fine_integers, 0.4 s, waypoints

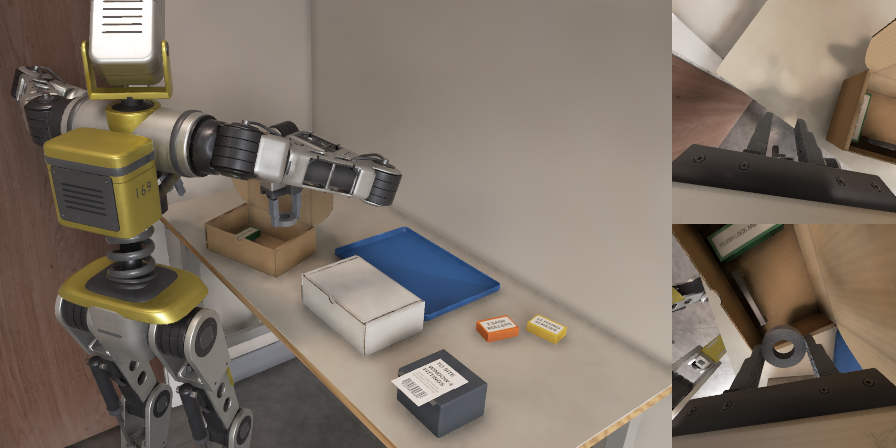R 345 -163 131, 0 0 -100, 90 -43 0, 55. L 379 178 133, 39 -5 -92, -17 -99 -2, 31. Base. Camera -962 -825 865, 82 33 -46, 38 -93 1
34508,-16340,13082,26516,16822,-44,5482,37914,17803,13313,30557,-2621,6197,3136,0,0,0

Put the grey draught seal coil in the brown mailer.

38003,-6624,11629,24730,19338,-2,5105,37918,17806,13327,30545,-2621,6198,3136,-7,0,0
